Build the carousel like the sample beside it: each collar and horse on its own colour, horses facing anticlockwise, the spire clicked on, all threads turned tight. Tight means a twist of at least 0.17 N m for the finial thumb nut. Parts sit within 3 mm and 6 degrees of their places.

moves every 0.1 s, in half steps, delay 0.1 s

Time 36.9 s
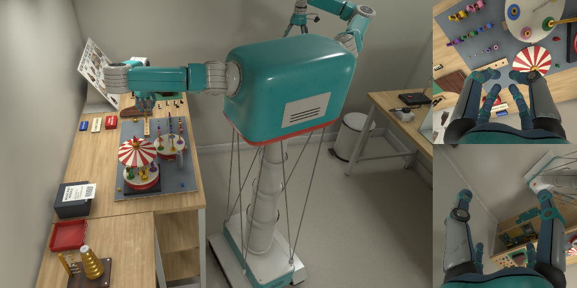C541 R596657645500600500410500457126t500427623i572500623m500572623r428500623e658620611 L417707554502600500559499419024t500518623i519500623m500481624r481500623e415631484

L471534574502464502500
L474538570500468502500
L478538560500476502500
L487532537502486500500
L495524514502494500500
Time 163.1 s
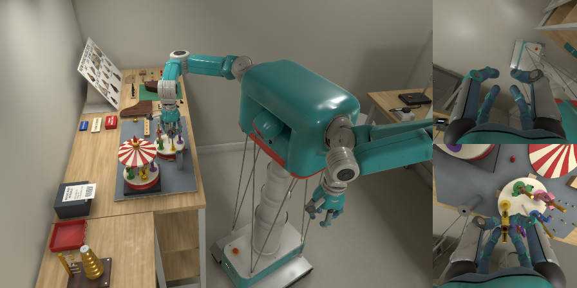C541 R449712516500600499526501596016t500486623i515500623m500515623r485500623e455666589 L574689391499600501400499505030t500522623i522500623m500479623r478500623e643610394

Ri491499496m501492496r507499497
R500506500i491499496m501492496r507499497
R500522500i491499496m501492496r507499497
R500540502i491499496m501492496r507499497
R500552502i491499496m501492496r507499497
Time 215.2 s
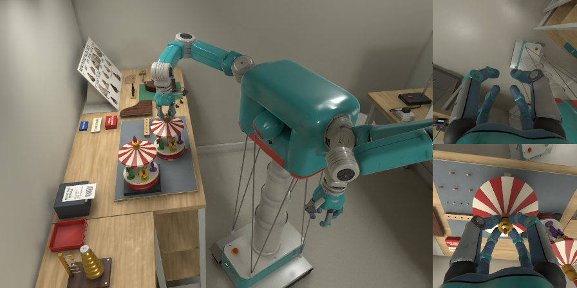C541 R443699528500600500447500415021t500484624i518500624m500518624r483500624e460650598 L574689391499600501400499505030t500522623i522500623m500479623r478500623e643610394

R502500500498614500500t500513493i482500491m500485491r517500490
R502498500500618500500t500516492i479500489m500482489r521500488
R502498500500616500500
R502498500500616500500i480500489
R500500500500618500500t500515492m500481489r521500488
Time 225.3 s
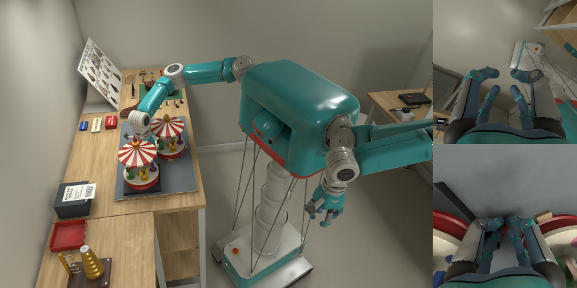C541 R421743507505600497590496543008t500489622i510500623m500510623r489500622e451675572 L574689391499600501400499505030t500522623i522500623m500479623r478500623e643610394

R470406519
R482396518
R494390520
R506392521
R518394522
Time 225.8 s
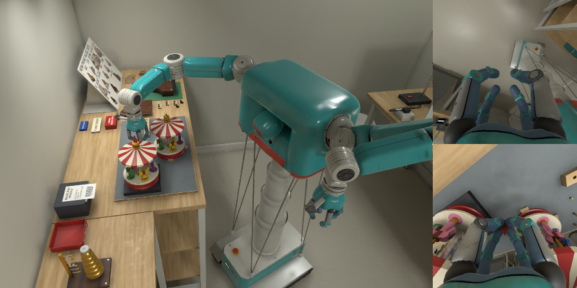C541 R415719512505600497590496543008t500489622i510500623m500510623r489500622e450663575 L574689391499600501400499505030t500522623i522500623m500479623r478500623e643610394

R530398525
R544404528502502500500
R557412531
R573430535e525456552
R583452538
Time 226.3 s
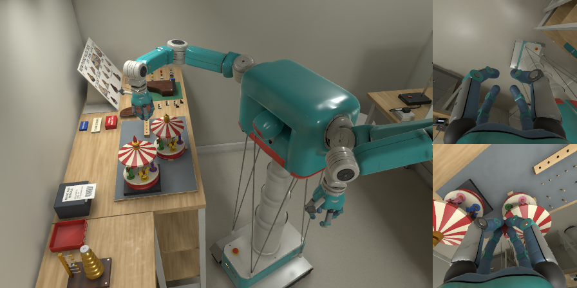C541 R424692519504600498590497543008t500489622i510500623m500510623r489500622e453650585 L574689391499600501400499505030t500522623i522500623m500479623r478500623e643610394

R579480535502500498500
R568506528
R541520518
R517520508
R504512500
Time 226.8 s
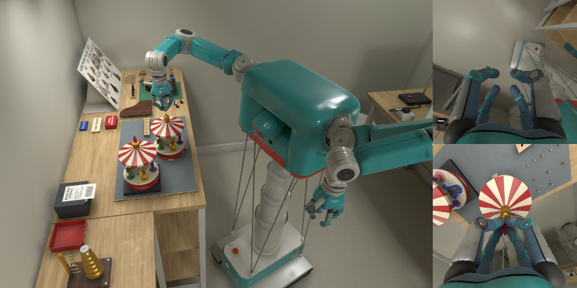C541 R442689527505600499590496543008t500489622i510500623m500510623r489500622e460645597 L574689391499600501400499505030t500522623i522500623m500479623r478500623e643610394

hold
Ri481499489r518499490
R502498502
hold
R500500500
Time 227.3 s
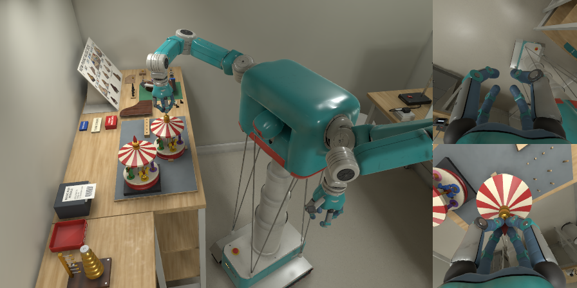C541 R443691528505600499590496543008t500489622i510500623m500510623r489500623e460645597 L574689391499600501400499505030t500522623i522500623m500479623r478500623e643610394

R500502500500500502500i481499489r518499489
R500504500
R500506502i481499489r518499489
R500508502i481499488r518499489
R502508500i481499488r518499489
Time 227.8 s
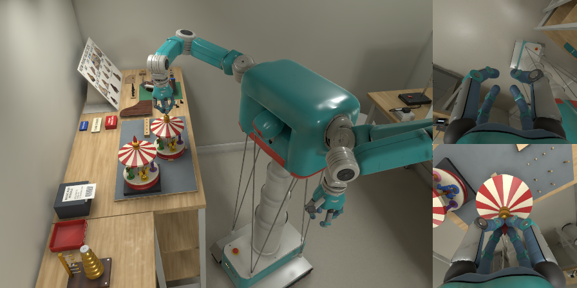C541 R443692528504600499590496543008t500489622i510500623m500510623r489500623e460646597 L574689391499600501400499505030t500522623i522500623m500479623r478500623e643610394

R502508500i481499488r518499489
R502508500i481499488r518499489
R500498500500500500500i481499489r517499490
Ri481499489r517499490
Ri481499488r517499489
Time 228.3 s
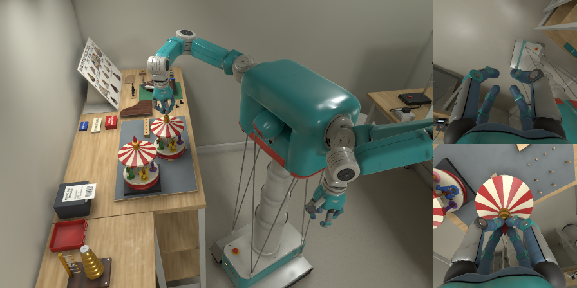C541 R443693528504600499590497543008t500489622i510500623m500510622r489500622e460646598 L574689391499600501400499505030t500522623i522500623m500479623r478500623e643610394

Ri481499488r517499489
Ri481499488r517499489
Ri481498489r517498490
Ri481498488r517498490
R502492500i481498488r517498490
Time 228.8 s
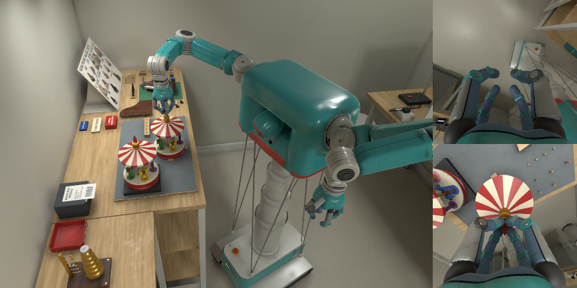C541 R443693528504600499590497543008t500489622i510500623m500510622r489500622e460646598 L574689391499600501400499505030t500522623i522500623m500479623r478500623e643610394

R502484500i481498488r517498490
R502482500i481498488r517498490
Ri481498488r517498490
R500496502i481498488r517498490
Rt500513492i481498488r517498490
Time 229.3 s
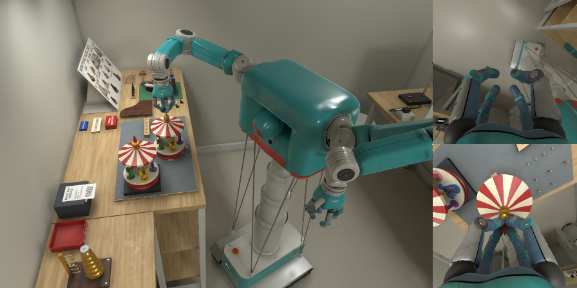C541 R443691527504600499590497543008t500489622i510500623m500510622r489500622e460645597 L574689391499600501400499505030t500522623i522500623m500479623r478500623e643610394

Ri481498488r517498490
Ri481498488r517498490
Ri481498488r517498490
R502500500i481498488r517498490
R502502498502500500500i481498488r517498490
R502504498i481498488r517498490
R500506500i481498488r517498490
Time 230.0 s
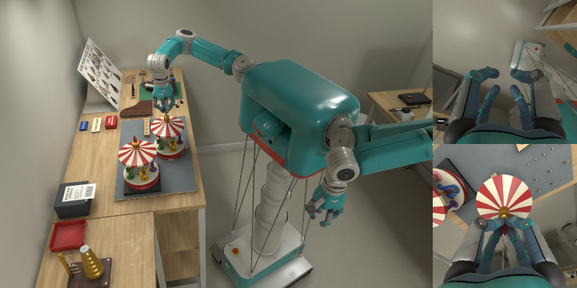C541 R443691527504600500590497543008t500489622i510500623m500510622r489500622e460645597 L574689391499600501400499505030t500522623i522500623m500479623r478500623e643610394

R502508502i481498488r517498490
R502508502i481498488r517498490
R502506500i481498488r517498490
R500506500i481498488r517498490
R500504500i481498488r517498490
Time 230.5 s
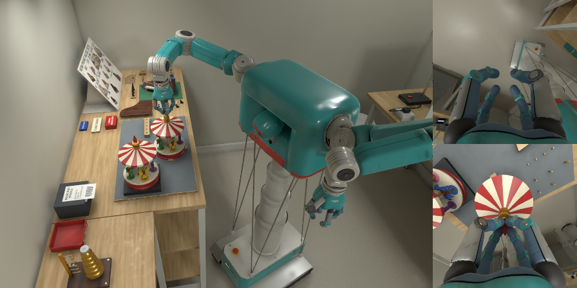C541 R443694527504600500590497543008t500489622i510500623m500510622r489500622e460646597 L574689391499600501400499505030t500522623i522500623m500479623r478500623e643610394

Ri481498488r517498490
Ri481498488r517498490
Ri481498488r517498490
Rt500516490i477498484m500478485r522498486
R502504500t500523482i467498472m500468474r531498475
R502510500t500524481i466498470m500467472r533498473
R502512502i466498470r533498473
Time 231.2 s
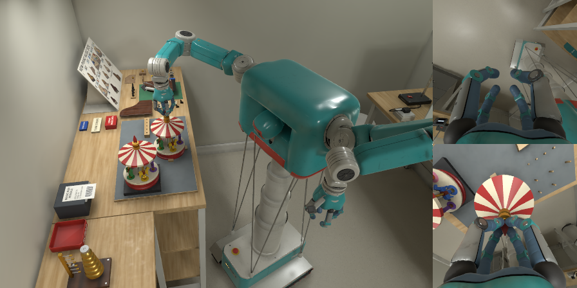C541 R443695527504600500590497543007t500490622i510500623m500510622r489500622e460647597 L574689391499600501400499505030t500522623i522500623m500479623r478500623e643610394

R502514502i467498471m500467471r533498473
R502520502i467498471r533498473
R502522502t500523483i467498472m500467472r532498473
Ri467500471m500467472r533500472
hold
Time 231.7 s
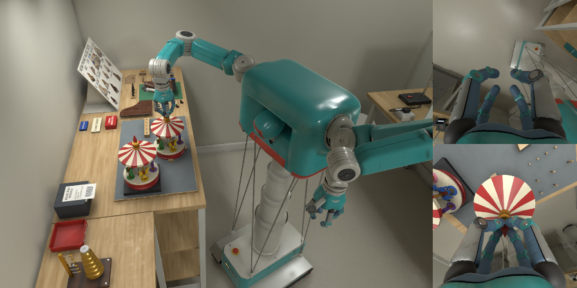C541 R443696527503600500591498542006t500490621i509500622m500510622r490500622e460647598 L575689391499600501400499505030t500522623i522500623m500479623r478500623e643610394

hold
R500500500
hold
R500498500
R502494500
hold
R502494500
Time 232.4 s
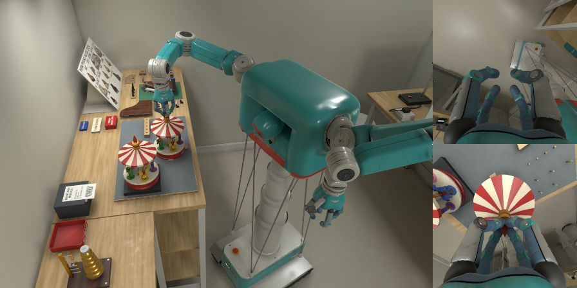C541 R443696527504600500590496542006t500490621i509500622m500510622r490500622e460647597 L574689391499600501400499505030t500522623i522500623m500479623r478500623e643610394

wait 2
Rt500512493i481500488m500481488r519500488
R502496500t500499500i499500500m500499500r501500500
Rt500499500i501500500m500501500r499500500
R500498500t500498500i502500500m500502500r498500500
Rt500497499i503500499m500503499r497500499
R502496502t500492500i509500500m500509500r492500500
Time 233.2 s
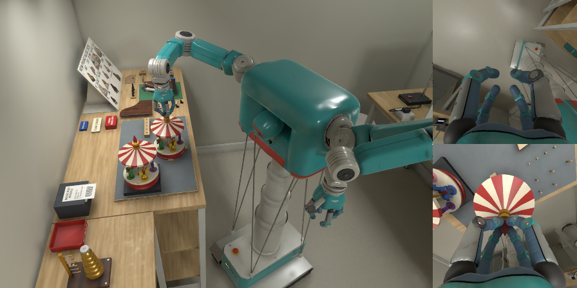C541 R443695527504600500590497543011t500488622i512500623m500512623r487500623e460647597 L574689391499600501400499505030t500522623i522500623m500479623r478500623e643610394

R502482502t500487501i516500500m500516500r486500500
R503466506i513500501m500513501r488500501
R514444527500500502500t500493501
R525430552m500503500
R534430569500500502500i501500500
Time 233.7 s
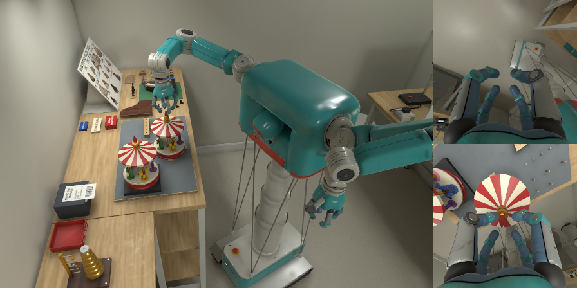C541 R444689530503600500590497543038t500475623i526500623m500526623r475500623e461644599 L574690391499600502400499505030t500522623i522500623m500479623r478500623e643610394

R537440576502500502500t500499500
R536456570502500502500
R529474555
R517494534500500500500
R507506517
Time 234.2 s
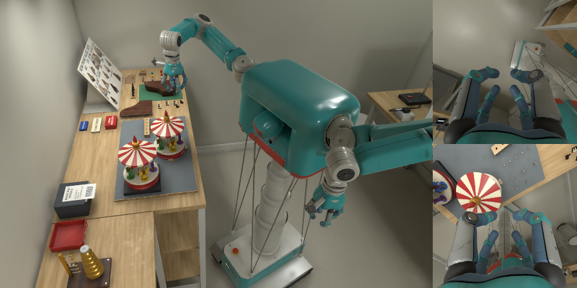C541 R453675548501600501590499543040t500473623i527500623m500527623r474500623e479633614 L574689391499600501400499505030t500522623i522500623m500479623r478500623e643610394

R501506506
hold
hold
hold
hold
